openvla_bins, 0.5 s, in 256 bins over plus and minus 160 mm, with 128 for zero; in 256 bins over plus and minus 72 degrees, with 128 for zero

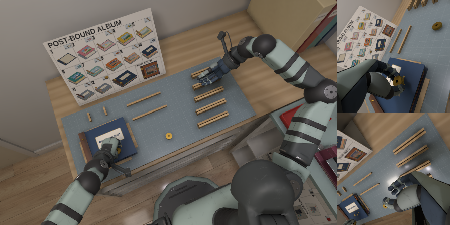R 120 -131 873, -87 47 11, 18 11 98, 17, tips 13 24 104, 17 54 105, 3 54 105, -11 55 102. L -195 144 869, 0 37 93, -2 93 -37, 18, tips 13 -25 104, 20 -55 105, 6 -56 105, -8 -36 47. Base. Camera 952, 1 -37 -93

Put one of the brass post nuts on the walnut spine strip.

127 128 128 128 128 128 55 128 128 128 128 128 128 128 128 128 128 128 128 79 144 120 129 104 67 10 128 128 128 128 128 128 128 128 128 128 128 128 128 128 128
